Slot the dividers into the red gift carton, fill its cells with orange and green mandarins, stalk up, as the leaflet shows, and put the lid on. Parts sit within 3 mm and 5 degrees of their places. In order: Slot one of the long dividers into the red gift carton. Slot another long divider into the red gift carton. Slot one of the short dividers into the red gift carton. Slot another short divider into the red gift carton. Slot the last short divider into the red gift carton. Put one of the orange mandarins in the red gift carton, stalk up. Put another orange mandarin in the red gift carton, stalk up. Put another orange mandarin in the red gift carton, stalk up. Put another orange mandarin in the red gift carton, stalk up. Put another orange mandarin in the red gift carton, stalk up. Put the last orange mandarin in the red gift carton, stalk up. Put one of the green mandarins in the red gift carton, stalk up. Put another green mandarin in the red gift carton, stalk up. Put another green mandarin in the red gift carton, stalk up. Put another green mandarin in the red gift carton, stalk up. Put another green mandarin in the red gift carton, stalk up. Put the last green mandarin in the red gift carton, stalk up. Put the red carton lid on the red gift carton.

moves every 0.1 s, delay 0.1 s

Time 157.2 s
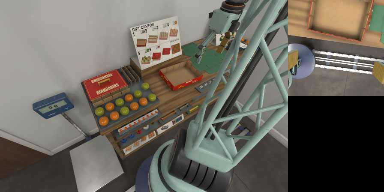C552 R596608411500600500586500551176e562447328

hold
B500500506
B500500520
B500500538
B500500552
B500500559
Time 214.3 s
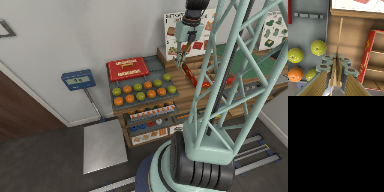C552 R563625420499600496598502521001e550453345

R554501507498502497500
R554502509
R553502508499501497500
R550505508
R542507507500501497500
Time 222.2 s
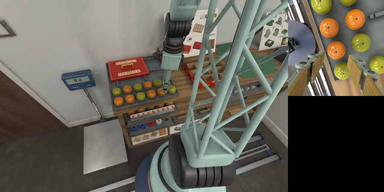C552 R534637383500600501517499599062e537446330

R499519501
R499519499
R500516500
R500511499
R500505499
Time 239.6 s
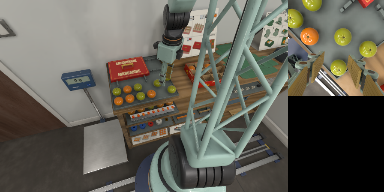C552 R532632389502600502554497584062e535446328

R465506478498497503500
R473507482
R482509490
R491509495
R497505499
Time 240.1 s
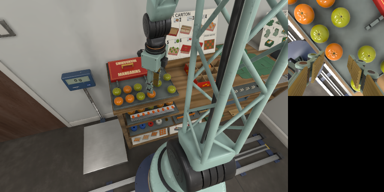C552 R515635379502600501550498587062e527445326

hold
hold
hold
R499507500
R498514500
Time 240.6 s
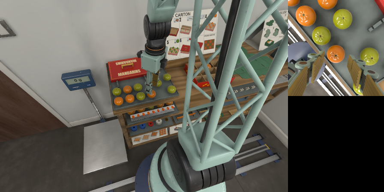C552 R514636378500600500550500587062e527446327

R498520501
R500520499
R500516500
R500510500
R500504500
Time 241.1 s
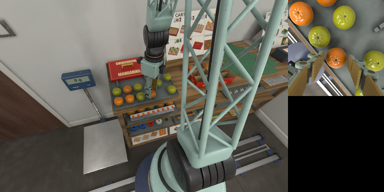C552 R514646378500600499550500587062e524450338

hold
R500500500
hold
R500500500500499500487
hold
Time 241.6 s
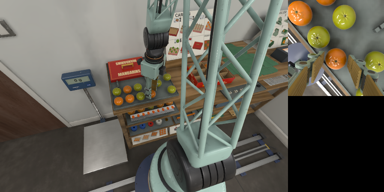C552 R514647378500600500550500587062e524451340

hold
hold
hold
hold
hold
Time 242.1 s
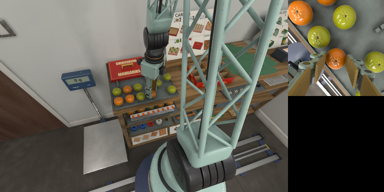C552 R514647378500600500549500587052e524451340

R500501500500500500496
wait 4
R500493500
R500484500
R503473501
R508468504
R519470509
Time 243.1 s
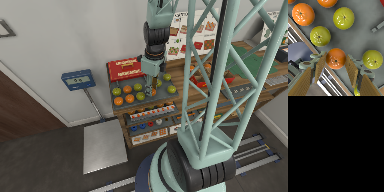C552 R514640379500600501549500587051e526448332

R531479516
R541488521
R546494523
R548498524
R549500524
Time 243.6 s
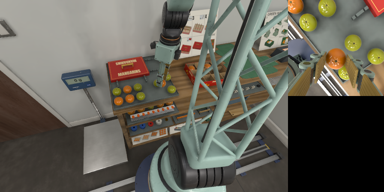C552 R531630387497600499549502587051e537445325

R549501523
R548501523
R548500524
R548501524
R548501523
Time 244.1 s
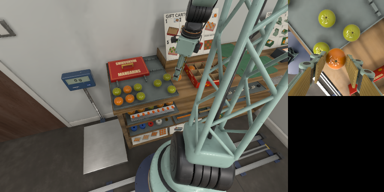C552 R557629400497600499549502587051e549448334

R548501523
R549501523
R549501524
R548501524
R547501523
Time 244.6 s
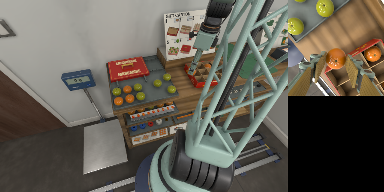C552 R583629413498600499549502587051e562453343

R546502522
R544503521
R537506518
R529507514
R519507509
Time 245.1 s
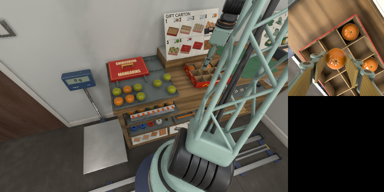C552 R607630424498600499549502587051e575460351

R510507505
R504505502
hold
hold
hold
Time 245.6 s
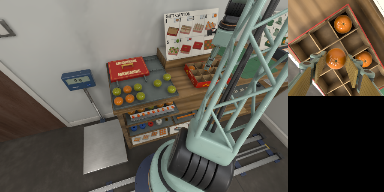C552 R612633427500600500549500587051e578462354

R500507500
R500515500
R500520501
R500520500
R500516500
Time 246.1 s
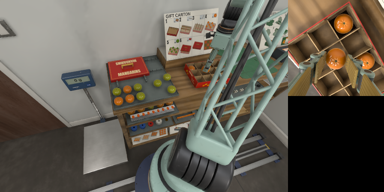C552 R612638427500600500549500587051e579465358

R500510500
R500504500
hold
R500500500
hold
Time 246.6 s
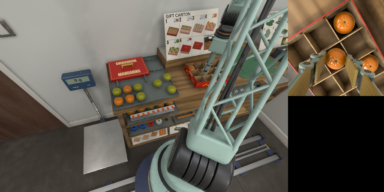C552 R612644427500600500549500587051e581467360

R500500500500500500510
hold
hold
hold
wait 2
R500492500
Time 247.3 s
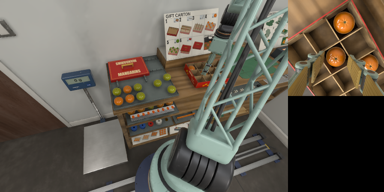C552 R612644427500600500549500587062e581467360

R498484499
R489477496
R479477494
R465482490500499500500
R456490487500498500500
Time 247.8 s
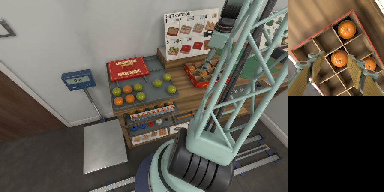C552 R606634425501600501549499587062e576462354

R450495486499497501500
R448497485499497501500
R448500485499497501500
R448500485499496502500
R449500485499496502500
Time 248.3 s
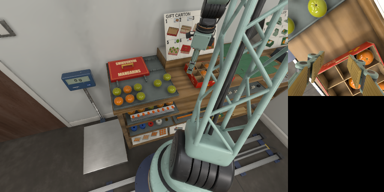C552 R578632417502600501544498590062e560455347

R448500485499497502500
R448501485499497503500
R449500485499497503500
R448500484499497503500
R447501485499496503500
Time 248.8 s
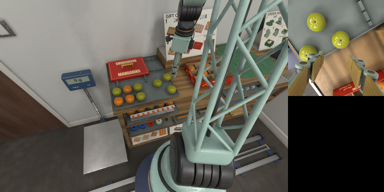C552 R550632409502600501539499592062e545451341

R449501485499496502500
R448500484499497503500
R448500485499497503500
R448500485499497503500
R447501485499497503500
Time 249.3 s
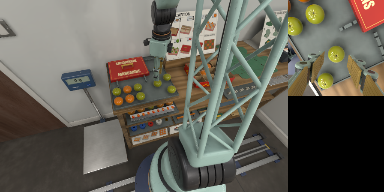C552 R521632401503600501533498595062e531449336

R448500485499496503500
R448500485499496503500
R448501485499497503500
R449503486499497503500
R452504486
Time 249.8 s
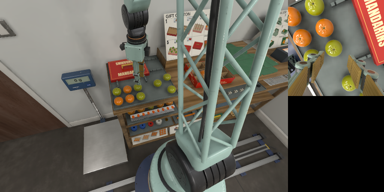C552 R493632393503600501527498596062e517449332

R459506488
R468508491
R480509495
R490507497499499503500
R496505499
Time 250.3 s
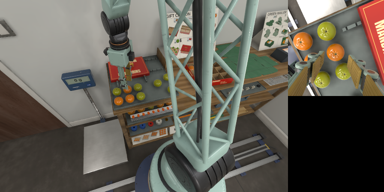C552 R476635388502600501525498597062e506451332

R499502500499500502500
hold
hold
R499507501
R499514501
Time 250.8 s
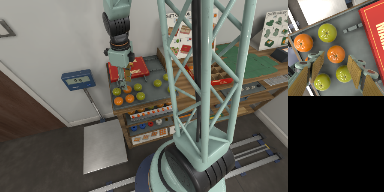C552 R475637388500600500525500597062e506451334

R499520501
R500520499
R500517500
R500510500
R501504500
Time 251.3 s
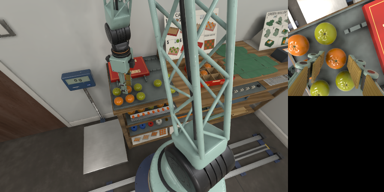C552 R475646388500600500525500597062e501456341

hold
hold
hold
R499500500500500500488
hold
hold
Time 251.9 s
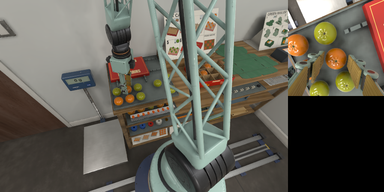C552 R475647388500600500525500597062e501457342

hold
hold
R500500500500500500495
hold
hold
R500492500
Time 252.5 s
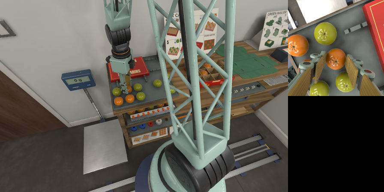C552 R475647388500600500525500597051e501457342

R501482500
R505472501
R510467503
R524471506
R537479510
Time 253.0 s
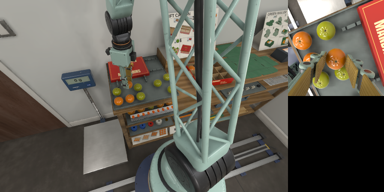C552 R478634389500600500525500597051e508451333

R547489514
R552495514500499499500
R553499515
R554500514501499497500
R554501514
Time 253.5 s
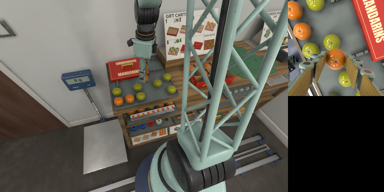C552 R504629396497600500524501597051e523448331

R554501513
R554501514500499496500
R553501514
R553501515
R553501514501499497500
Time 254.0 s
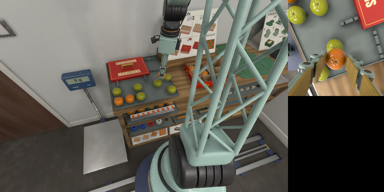C552 R534629404497600499522501597051e537448335

R554501514
R554501514
R554501515500499497500
R554501514
R553500514500499497500
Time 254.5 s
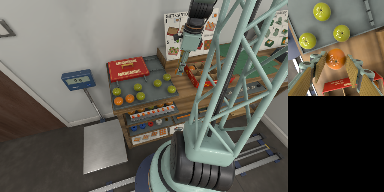C552 R563629412497600500520501598051e551451340

R553501515
R554501515501499497500
R554501514
R554501514500499497500
R554501515500499497500
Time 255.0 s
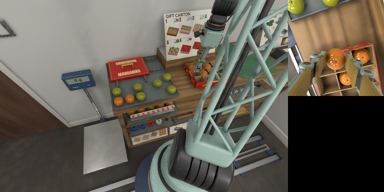C552 R592629419497600500519500598051e565455346

R554501515
R554501514501499497500
R553501515
R553501515
R552503514500499498500
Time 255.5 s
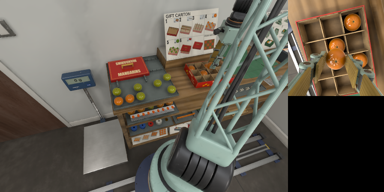C552 R621629427498600500517501598051e581462352

R550504513
R543505512
R534506509
R521508506
R512508504
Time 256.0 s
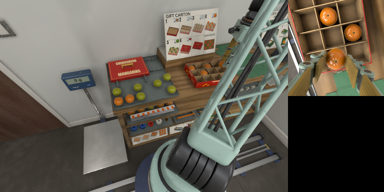C552 R643631433498600499516501599051e594470358

R505505502
hold
hold
hold
R500507500
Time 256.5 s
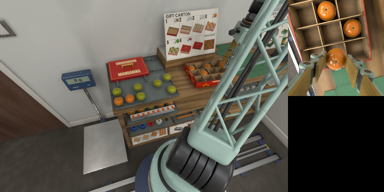C552 R645633433500600500516500599051e596472359

R500515500
R501520501
R500520500
R500516500
R500510500
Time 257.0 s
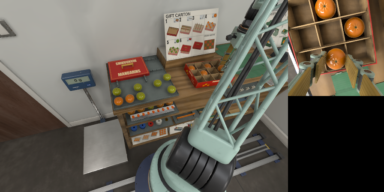C552 R645642433499600499516501599051e598475362

R500505499
hold
hold
hold
R500500500500500500511
hold
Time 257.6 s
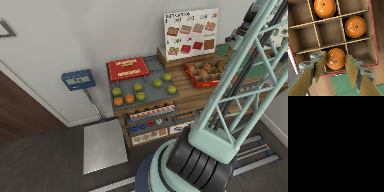C552 R646644433500600500516500599051e599476363

hold
hold
hold
hold
R500492500
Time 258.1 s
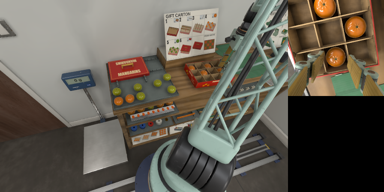C552 R646644433500600500516500599062e599476363

R498483500
R489477496
R478477492
R466481487
R457488483
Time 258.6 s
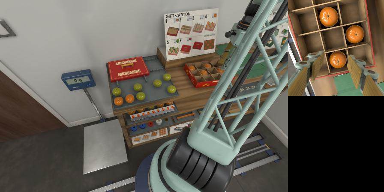C552 R639634431500600501517499599062e594470358

R451495481
R449498481
R449500481
R449500481
R449500480
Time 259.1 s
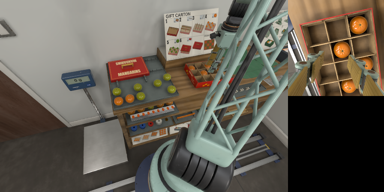C552 R612632421501600501517499599062e578460350

R450500480
R450500480
R450500481
R449500481
R449500481
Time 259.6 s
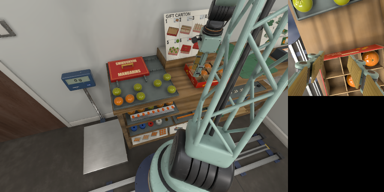C552 R584632410502600501516499599062e563453343

R449500481
R449500481
R449500481
R449500480
R449501480
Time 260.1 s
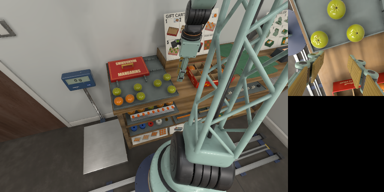C552 R556632399502600501517499599062e548449336

R449500480
R449500481
R449500481
R449500481
R449501480
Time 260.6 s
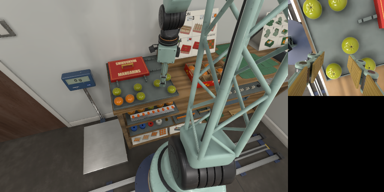C552 R528632389503600501517498599062e535446329

R449501480
R449500481
R449500480
R449501481
R450502481
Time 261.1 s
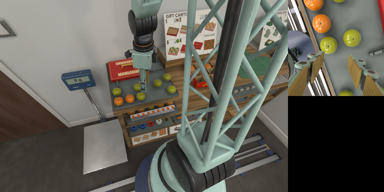C552 R500632378503600501517498599062e522445323

R452503482
R460506485
R469508488
R480509493
R489508496
